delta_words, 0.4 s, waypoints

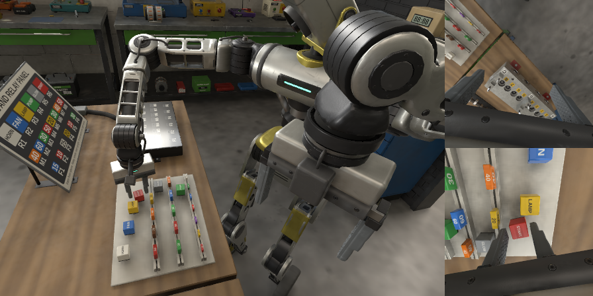R -214 602 522, 0 100 0, -89 0 -46, 37. L 124 267 198, 0 100 0, 75 0 -66, 110. Base. Camera 634, 5 62 78, 100 -8 0

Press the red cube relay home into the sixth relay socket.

R down 15 tipaway 0 L right 0 B500500500
